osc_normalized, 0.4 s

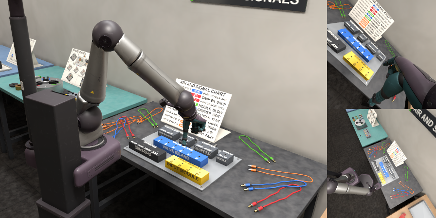R 332 -310 1083, 0 0 -100, 100 0 0, 72, tips 15 -12 123, 15 106 124, 6 44 75, -10 40 66, -22 39 60. Base. Camera -747 -811 1726, 79 47 -40, 52 -86 2

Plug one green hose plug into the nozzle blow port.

[0.008, -0.009, -0.005, 0.000, 0.000, 0.000, -0.49, 0.000, 0.000, 0.000, 0.000, 0.000, 0.000, 0.000, 0.000, 0.000, 0.000, 0.000, 0.000, 0.000, 0.000, 0.000, 0.406, -0.413, -0.091]
